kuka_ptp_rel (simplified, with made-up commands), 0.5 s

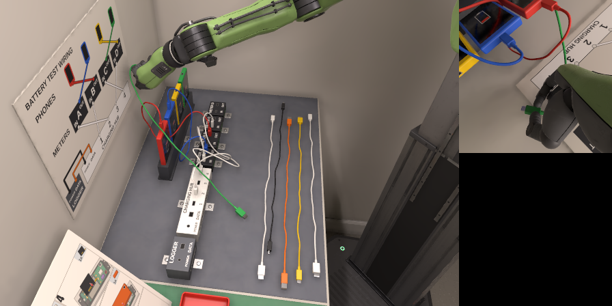R joints -1 48 83 -49 -42, 460 -632 246, 6 -95 -30, 81 22 -54, 2, tips 17 34 106, 19 57 108, 7 45 63, -10 43 56. Torso joints 927. Base. Camera 743 207 824, -38 -57 -73, -83 56 0

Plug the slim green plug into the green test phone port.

PTP_REL {A1 -12.43, A2 8.99, A3 -7.91, A4 32.46, A5 14.51}
GRIP(0.0)
SET_thumb({thumb_x 0.0, thumb_y -4.4, thumb_z 2.1})
SET_index({index_x -1.0, index_y 3.1, index_z 1.7})
